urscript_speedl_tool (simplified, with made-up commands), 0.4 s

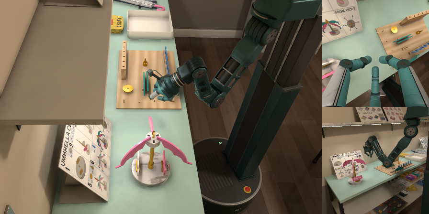R 48 924 951, -38 84 38, 74 3 67, 22, tips 0 -19 153, 17 10 152, -16 9 152. Base. Camera 1183, 5 72 69, 100 -7 0

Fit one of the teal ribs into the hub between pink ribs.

speedl(in_tool([0.091, 0.201, 0.176, -0.29, -0.07, 0.40]), a=5)
rq_move(216)
set_thumb([0.000, 0.000, 0.000])
set_index([0.000, 0.000, 0.000])
set_middle([0.000, 0.000, 0.000])
set_base([0.000, 0.000, 0.000])
